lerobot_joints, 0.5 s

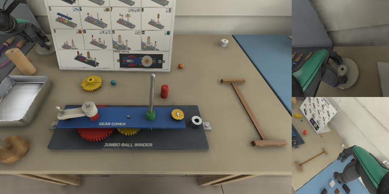R joints 140 90 -74 92 110 -104 -11, 416 -456 305, -5 9 -100, 90 44 0, 39, tips 15 20 125, 24 74 126, 7 74 125, -10 41 66, -22 39 59. L joints 97 48 -73 47 76 -50 36, 770 438 24, 17 -30 -94, -87 -50 0, 43, tips 15 -18 124, 23 -76 126, 6 -76 125, -10 -40 66, -22 -39 59. Torso joints 115. Base. Head 0 34. Camera 219 0 354, 61 0 -79, 0 -100 0
{"right_j1.pos": 139.6, "right_j2.pos": 90.2, "right_j3.pos": -73.9, "right_j4.pos": 92.1, "right_j5.pos": 110.5, "right_j6.pos": -103.8, "right_j7.pos": -11.2, "right_grip.pos": 41, "right_thumb_x.pos": 15.0, "right_thumb_y.pos": 19.8, "right_thumb_z.pos": 124.7, "right_index_x.pos": 24.0, "right_index_y.pos": 74.2, "right_index_z.pos": 125.6, "right_middle_x.pos": 6.8, "right_middle_y.pos": 73.8, "right_middle_z.pos": 124.8, "right_ring_x.pos": -9.7, "right_ring_y.pos": 40.6, "right_ring_z.pos": 66.0, "right_little_x.pos": -21.7, "right_little_y.pos": 39.4, "right_little_z.pos": 59.1, "left_j1.pos": 97.1, "left_j2.pos": 47.8, "left_j3.pos": -73.5, "left_j4.pos": 47.4, "left_j5.pos": 75.6, "left_j6.pos": -50.2, "left_j7.pos": 36.3, "left_grip.pos": 45, "left_thumb_x.pos": 15.1, "left_thumb_y.pos": -17.6, "left_thumb_z.pos": 124.3, "left_index_x.pos": 23.3, "left_index_y.pos": -75.8, "left_index_z.pos": 125.5, "left_middle_x.pos": 6.2, "left_middle_y.pos": -75.8, "left_middle_z.pos": 124.9, "left_ring_x.pos": -10.0, "left_ring_y.pos": -40.2, "left_ring_z.pos": 66.0, "left_little_x.pos": -21.5, "left_little_y.pos": -39.2, "left_little_z.pos": 59.2, "t1.pos": 114.7, "forward.pos": 0.0, "left.pos": 0.0, "turn_left.pos": 0.0, "pan.pos": 0.0, "tilt.pos": 34.4}

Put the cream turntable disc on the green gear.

{"right_j1.pos": 139.6, "right_j2.pos": 90.2, "right_j3.pos": -74.0, "right_j4.pos": 92.1, "right_j5.pos": 110.5, "right_j6.pos": -103.8, "right_j7.pos": -11.2, "right_grip.pos": 41, "right_thumb_x.pos": 14.9, "right_thumb_y.pos": 19.9, "right_thumb_z.pos": 124.7, "right_index_x.pos": 24.0, "right_index_y.pos": 74.3, "right_index_z.pos": 125.6, "right_middle_x.pos": 6.7, "right_middle_y.pos": 73.8, "right_middle_z.pos": 124.8, "right_ring_x.pos": -9.7, "right_ring_y.pos": 40.6, "right_ring_z.pos": 66.1, "right_little_x.pos": -21.5, "right_little_y.pos": 39.3, "right_little_z.pos": 58.3, "left_j1.pos": 96.9, "left_j2.pos": 47.6, "left_j3.pos": -73.5, "left_j4.pos": 47.1, "left_j5.pos": 75.6, "left_j6.pos": -50.1, "left_j7.pos": 36.3, "left_grip.pos": 33, "left_thumb_x.pos": 15.2, "left_thumb_y.pos": -24.6, "left_thumb_z.pos": 124.3, "left_index_x.pos": 23.3, "left_index_y.pos": -70.8, "left_index_z.pos": 125.5, "left_middle_x.pos": 6.3, "left_middle_y.pos": -71.5, "left_middle_z.pos": 124.9, "left_ring_x.pos": -10.0, "left_ring_y.pos": -40.2, "left_ring_z.pos": 66.2, "left_little_x.pos": -21.4, "left_little_y.pos": -39.0, "left_little_z.pos": 58.8, "t1.pos": 114.7, "forward.pos": 0.0, "left.pos": 0.1, "turn_left.pos": 0.0, "pan.pos": 0.0, "tilt.pos": 34.4}
